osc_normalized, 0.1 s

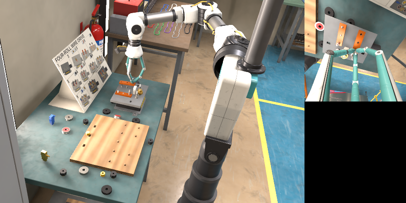R 465 -376 124, -4 -2 -100, -10 -100 3, 4, tips 0 -7 198, 7 5 199, -8 5 199. Camera 86 879 918, 17 -80 -57, -95 -29 12

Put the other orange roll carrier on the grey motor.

[-0.001, 0.000, -0.019, 0.000, 0.000, 0.000, 0.89, 0.000, 0.000, 0.000, 0.000, 0.000, 0.000, 0.000, 0.000, 0.000]
